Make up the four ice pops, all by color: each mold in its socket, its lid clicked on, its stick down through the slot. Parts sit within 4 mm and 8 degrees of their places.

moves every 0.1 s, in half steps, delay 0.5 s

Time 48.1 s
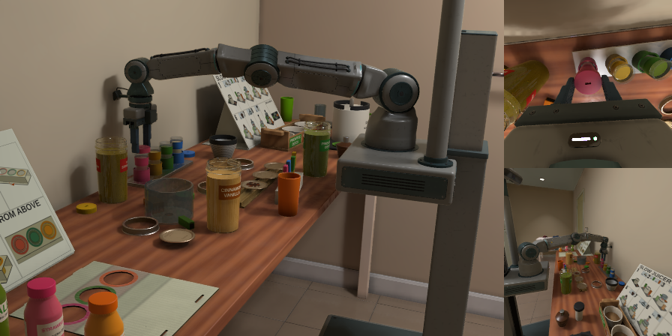C517 R422626688500600500539500592051e509560677

hold
hold
hold
hold
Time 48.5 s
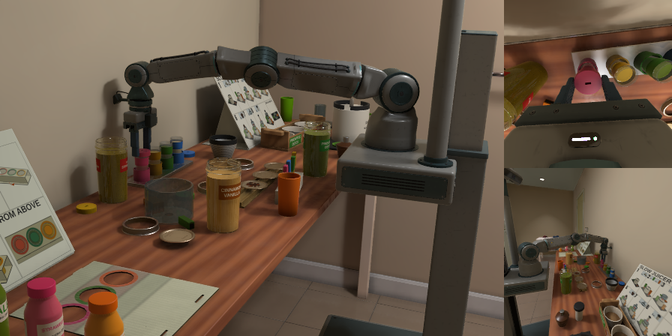C517 R422628688500600500539500592051e509561677

hold
R500506500
R500510500
R500508500
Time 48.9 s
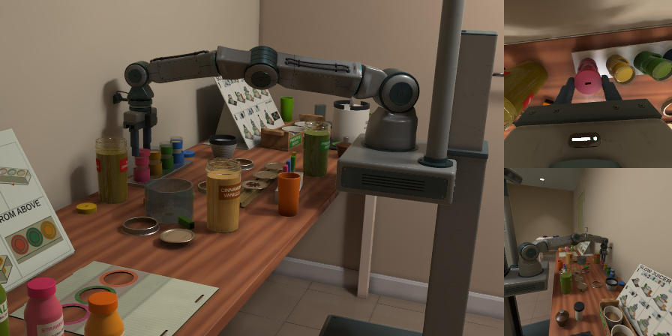C517 R422628688500600500539500592051e509561677

R501506502
hold
hold
R501516502
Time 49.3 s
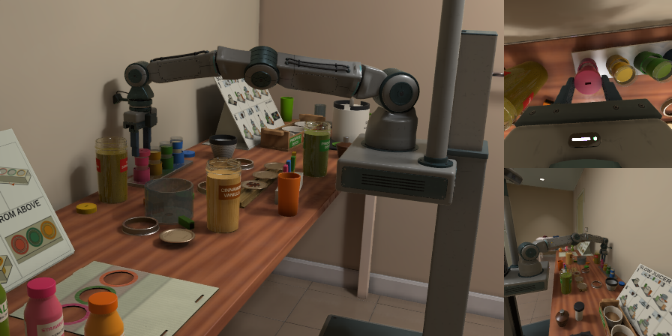C517 R422629688500600500539500592051e509561677

R501522502
R501526502
R501526502
R501528502
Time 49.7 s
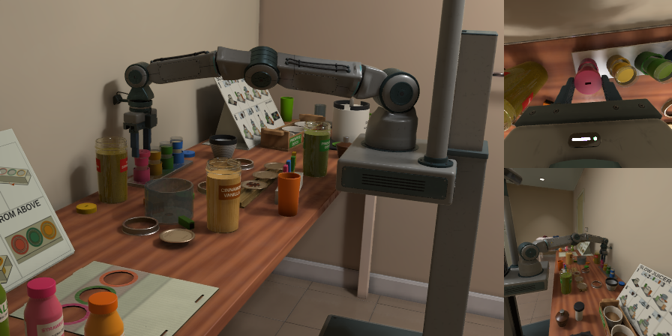C517 R422629688500600500539500592051e509561677

R501526502
R501504502
R501482502
R501476502
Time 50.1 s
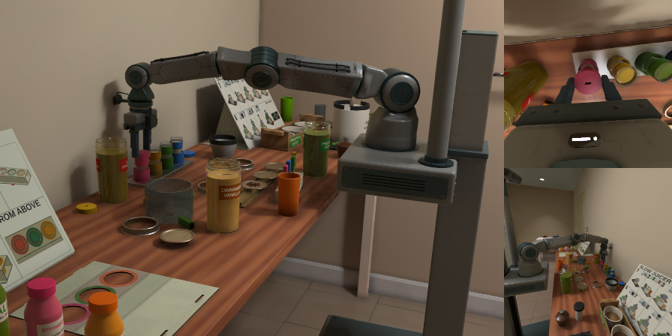C517 R422629688499600500539500592051e509561677

hold
hold
hold
hold
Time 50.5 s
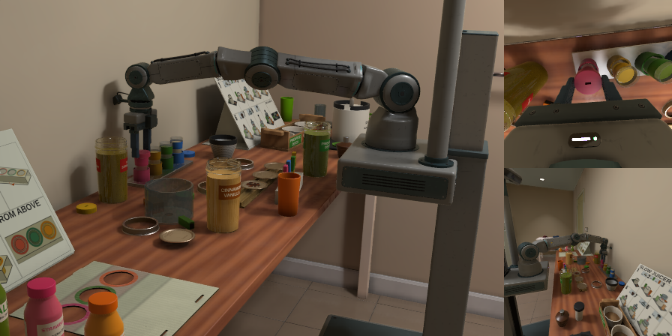C517 R422629688500600500539500592051e509561677

hold
hold
R500510500
R500520500
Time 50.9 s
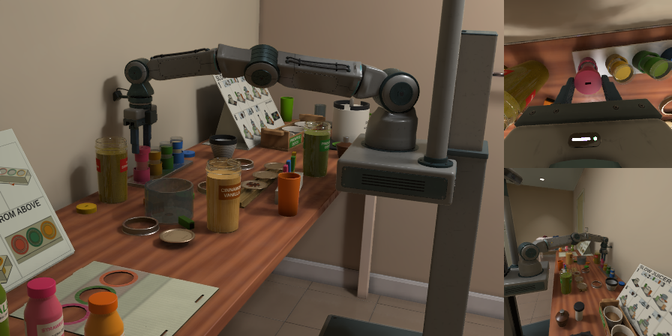C517 R423626688500600500539500592051e509560677

R500520500
R500510500500500500510
R500504500500500500509
R500504500
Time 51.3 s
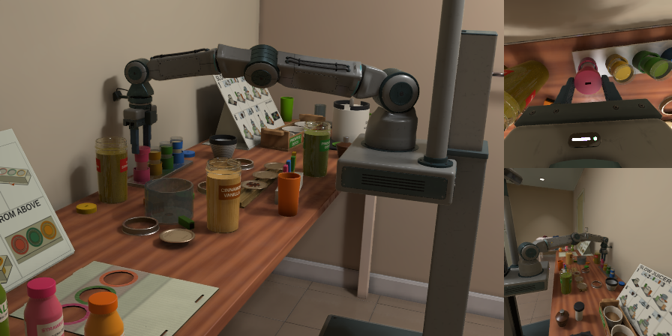C517 R422626688500600500539500592051e509560677

hold
hold
hold
hold
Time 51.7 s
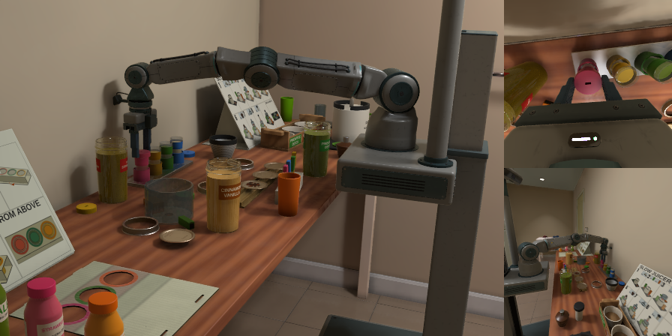C517 R422629688500600500539500592051e509561677

R503476497500494500500
R508454494500486500512
R524456479500476500500e517432455
R541478465500468500500
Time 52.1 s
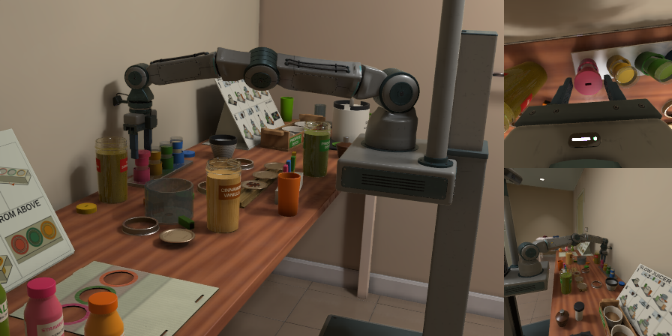C517 R422630688500600500539500592060e509562677

R547496457500462500500
R550508457500462500500
R550514460500462500500
R550516457500462500500
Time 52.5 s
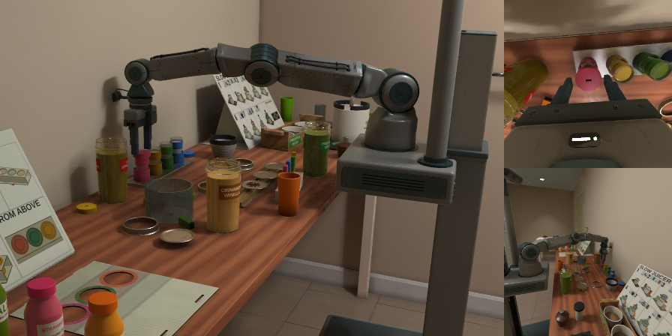C517 R423625687500600500534500594071e510558676

R549518459500462500500
R547522460502462499500
R546524458502462499500
R547524460500462500500
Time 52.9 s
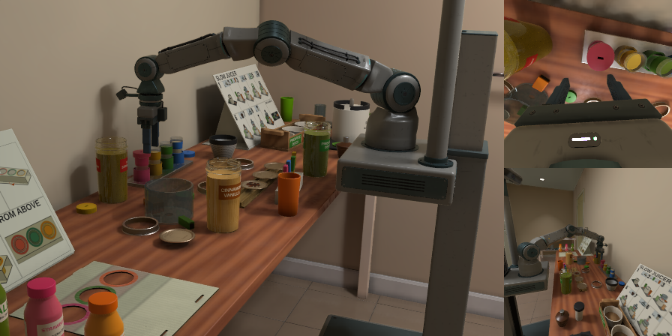C517 R432623679500600500509500600072e516541663

R546528461500462500500e519480476
R543534464500462500500
R538540465500462500500
R535544470500462500500
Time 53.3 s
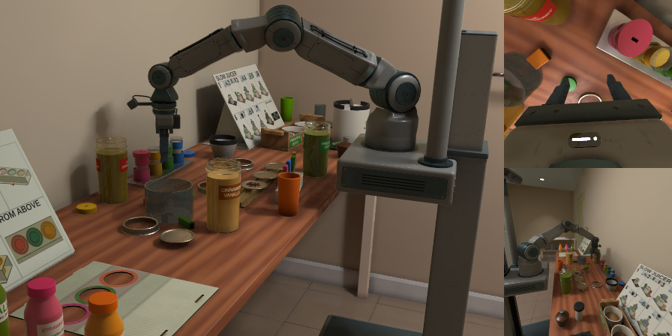C517 R443627670500600500480500598072e522532656

R524550479502464499500
R515548487502470499500
R506532495500482500500
hold
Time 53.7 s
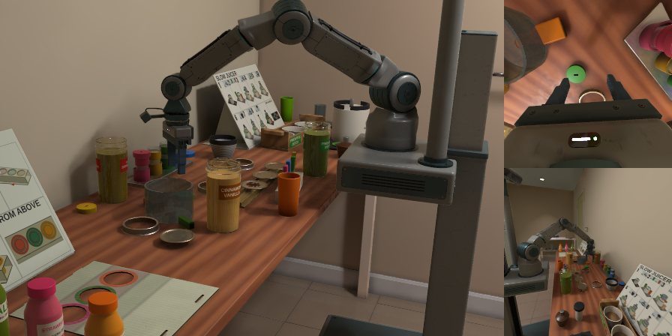C517 R453634662500600500453500588072e526527651

hold
hold
R498512501
R497524503
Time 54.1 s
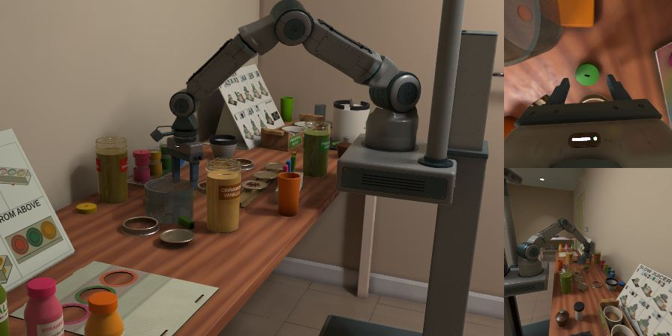C517 R458644657500600501432500573072e526529650

R498528501
R500520500
R500510500
hold
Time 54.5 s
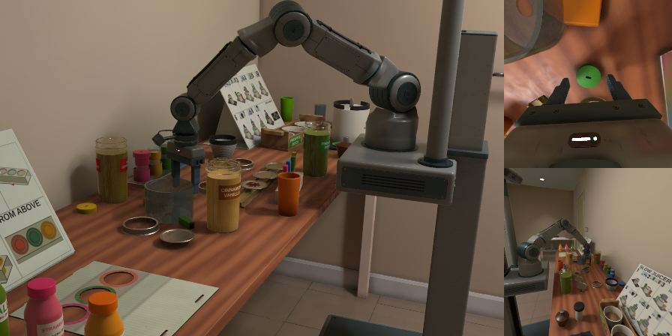C517 R459645657500600500430500571072e525529650

hold
hold
R501498502500500500466
hold
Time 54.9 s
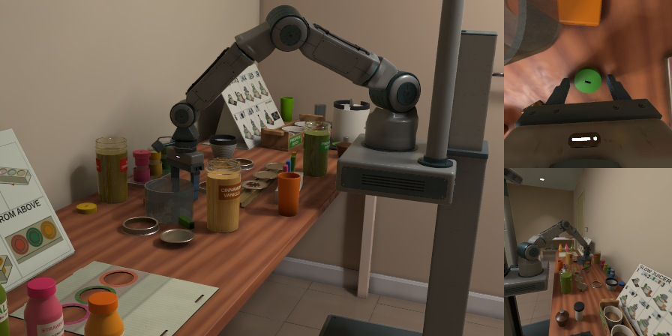C517 R458650657500600500430500571072e523532651

hold
R500500500
R497488505500502500490
R493464516500508500490
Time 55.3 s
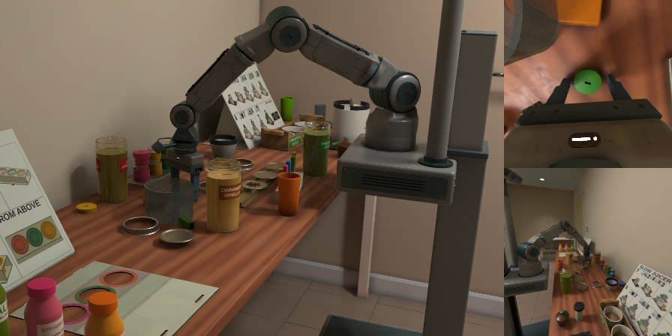C517 R458650657500600500430500571072e523533651

R488446539500516500500
R479444565499524498500e502482524
R472448584499528498500
R470452591500530500500
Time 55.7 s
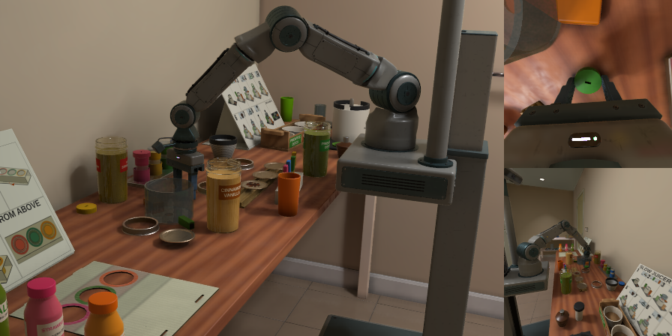C517 R458650657500600500430500571051e523532651

R470452591500530500500
R470454591500530500500
R468456592500530500500
R470458594500530500500
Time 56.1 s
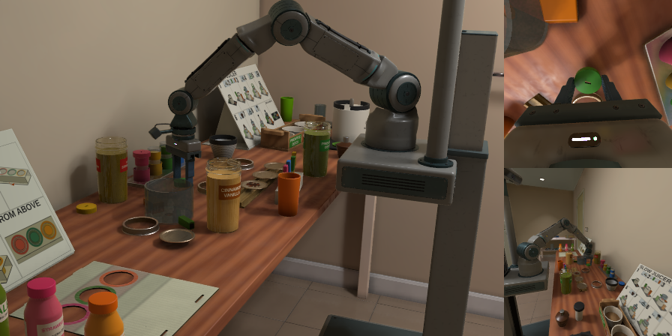C517 R456642662500600500436500577051e524528654

R470460594500530500500
R468464595500530500500
R467472597501530502500
R468482598501530502500
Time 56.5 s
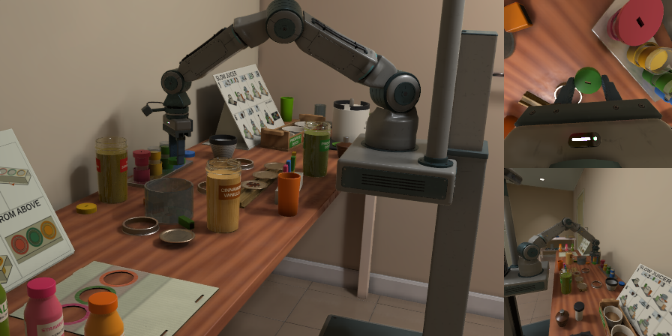C517 R450632682500600500455500589051e522528664

R473500583500528500500
R481524555500522500500
R489530527500514500500
R496520508e493520501
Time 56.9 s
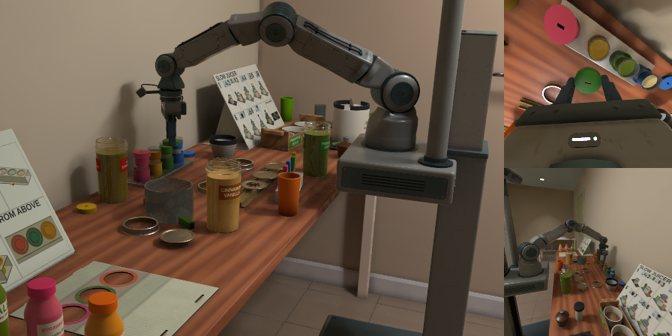C517 R443623702501600500476500597051e519532675

hold
hold
hold
R500500503
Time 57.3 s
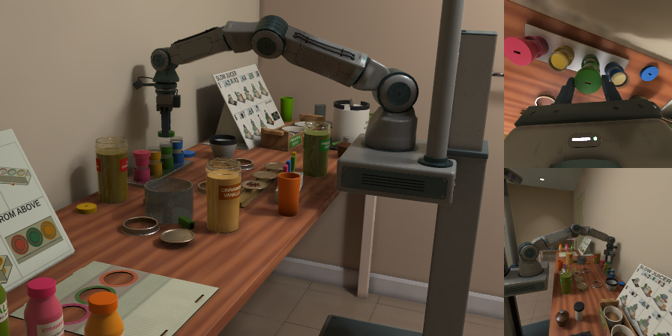C517 R437622721501600500499500600051e514542687

hold
R500504500
R500508497
R500514497
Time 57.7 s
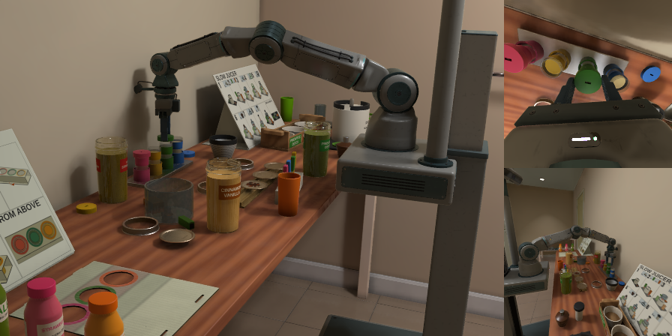C517 R436625722500600500501500600051e513544687

R500518500
R500516500
hold
hold
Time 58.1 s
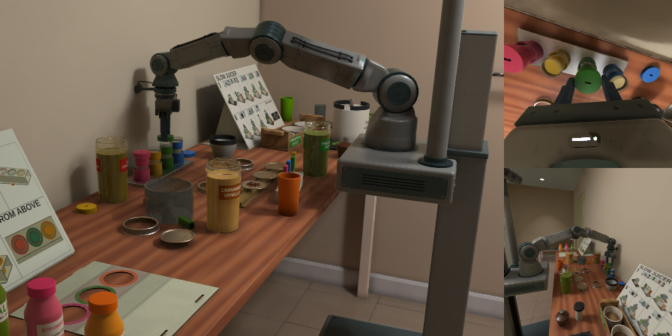C517 R436625723500600500501500600051e513544687

hold
hold
R501506502
R501510502
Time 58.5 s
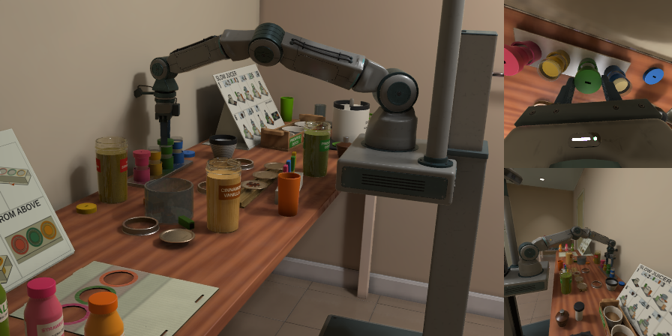C517 R436628722501600500501500600051e513546687

R500510500
hold
hold
R500516500
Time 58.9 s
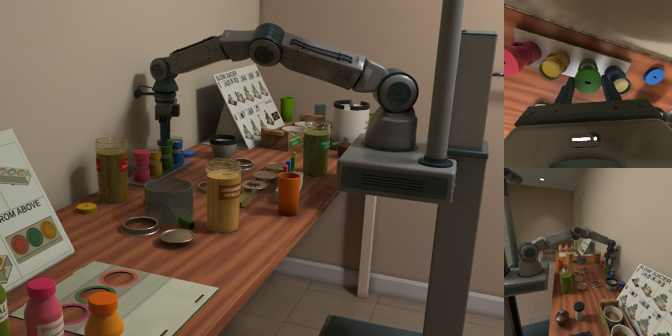C517 R436628722500600500501500600051e513546687

R500520500
R500524500500500500500
R498524501
R498526501
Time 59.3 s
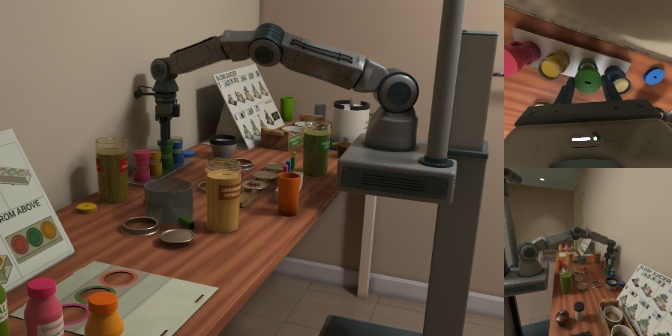C517 R436629722500600500501500600051e513546687

R498524501
R498502501
R499480498
R500476500
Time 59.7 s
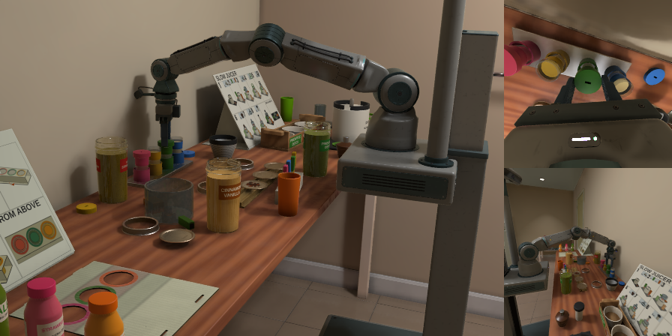C517 R436629722500600500501500600051e513546687

R503482500
hold
hold
R500498500
